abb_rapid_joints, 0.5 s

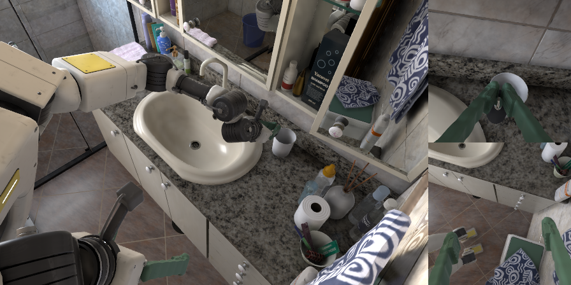R joints 151 25 -79 120 -71 25 -56, 428 -10 1272, 14 41 -90, 97 -25 4, 124. L joints 84 53 -62 89 -55 -72 -41, 722 568 970, 58 60 -55, 72 -70 0, 3. Torso joints 462. Camera 553 -154 1770, -5 62 -79, 99 10 2
T_ROB_R: MoveAbsJ [150.6,24.8,-78.6,120.0,-70.8,25.1,-56.1], vmax, fine, tool0;
T_ROB_R: g_MoveTo 124.0;
T_ROB_L: MoveAbsJ [84.1,52.7,-61.8,89.2,-55.4,-71.9,-40.8], vmax, fine, tool0;
T_ROB_L: g_MoveTo 3.0;
Set_torso [462.4];

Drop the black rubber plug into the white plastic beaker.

T_ROB_R: MoveAbsJ [150.5,24.8,-78.6,120.0,-70.8,25.1,-56.1], vmax, fine, tool0;
T_ROB_L: MoveAbsJ [84.6,51.7,-62.3,87.8,-54.4,-72.6,-41.1], vmax, fine, tool0;
T_ROB_L: g_MoveTo 0.4;
